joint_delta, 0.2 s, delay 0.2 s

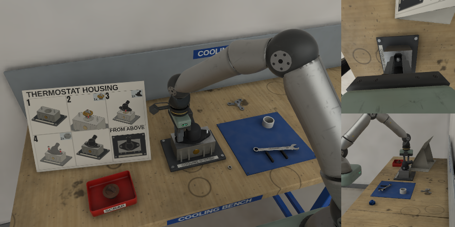R joints -25 36 7 96 -5 48 122, 513 275 949, 0 0 -100, 100 4 0, 20. Torso joints 552. Camera -142 477 1657, 73 -19 -66, -26 -96 -1

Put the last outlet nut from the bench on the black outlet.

R500489500499503512500499
